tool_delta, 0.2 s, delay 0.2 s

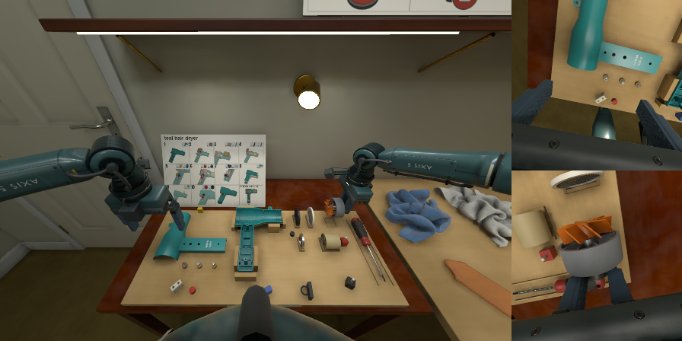R 307 462 390, 0 100 1, 0 -1 100, 25. L -249 375 256, 1 100 1, 100 -1 0, 110. Base. Head 0 38. Camera 1290, 0 61 79, 100 0 0

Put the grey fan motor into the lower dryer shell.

R567499461500500500476 L500500501500500500500
